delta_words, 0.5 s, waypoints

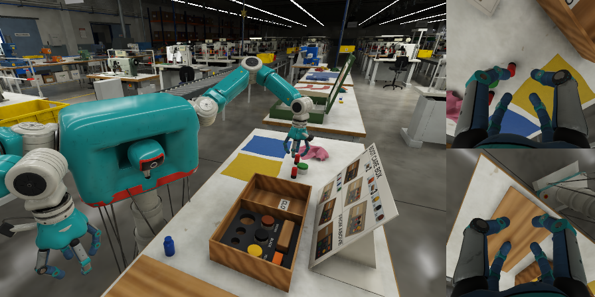R -306 414 327, 1 100 0, 55 0 83, 48, tips 0 -30 123, 31 0 123, 0 31 123, -31 0 123. L 319 462 915, 1 100 0, -49 0 -87, 44, tips 0 29 123, 29 0 123, 0 -29 123, -29 0 123. Base. Camera 616, 0 43 90, 100 1 0

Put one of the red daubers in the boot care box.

R right 0 tipaway 0 close 1t500500500i500500500m500500500r500500500 L right 20 down 35 away 30 tipaway 0 close 1t500499500i500500500m500500500r500500500 B499500500
